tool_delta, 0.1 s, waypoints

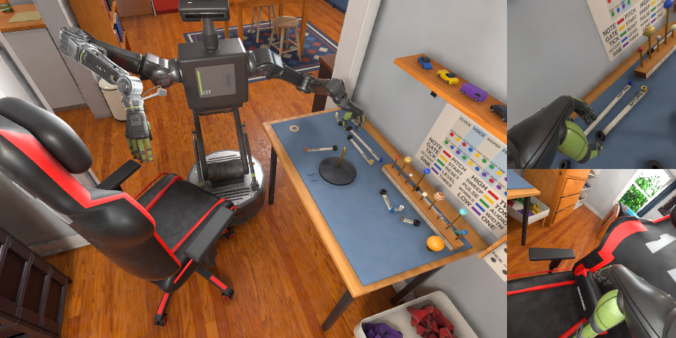R -386 694 738, 0 100 0, 21 0 -98, 96, tips 15 -12 123, 21 106 124, 4 106 125, -13 107 122, -28 104 102. L 455 823 1006, 5 99 -15, -100 5 -2, 38, tips 15 -21 124, 24 -73 125, 6 -74 125, -10 -40 66, -21 -39 59. Base. Camera 1604, 0 74 67, 100 1 0

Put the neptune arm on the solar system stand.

R500500500500500500500t500500500 L433478492507492494501t500500500i500501500m500501500r500500499l500500500 B500500500
